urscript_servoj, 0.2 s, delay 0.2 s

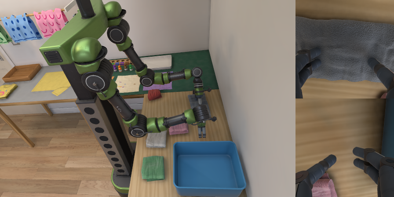R joints -3 10 96 36 -100 100, 535 -144 73, 4 -7 -100, 0 -100 7, 30, tips 0 -24 146, 12 23 147, -12 23 147. L joints -1 12 86 39 -93 99, 546 146 32, 0 1 -100, 7 -100 -1, 85, tips 0 51 146, 12 -51 147, -12 -51 147. Torso joints 662. Base. Camera 446 -897 1062, -18 73 -66, 98 9 -17
servoj([-0.0508, 0.1808, 1.6726, 0.6323, -1.7382, 1.7520]) # right
rq_move(195) # right
set_thumb([0.000, -0.024, 0.146]) # right
set_index([0.012, 0.023, 0.147]) # right
set_middle([-0.012, 0.023, 0.147]) # right
servoj([-0.0131, 0.2081, 1.5079, 0.6882, -1.6250, 1.7281]) # left
rq_move(84) # left
set_thumb([0.000, 0.051, 0.146]) # left
set_index([0.012, -0.051, 0.147]) # left
set_middle([-0.012, -0.051, 0.147]) # left
set_torso([0.662])
set_base([0.000, 0.000, 0.0000])

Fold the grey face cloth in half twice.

rq_move(193) # right
servoj([-0.0126, 0.2068, 1.5112, 0.6883, -1.6268, 1.7290]) # left
rq_move(116) # left
set_thumb([0.000, 0.040, 0.146]) # left
set_index([0.012, -0.042, 0.147]) # left
set_middle([-0.012, -0.043, 0.147]) # left
set_base([0.000, 0.000, 0.0001])
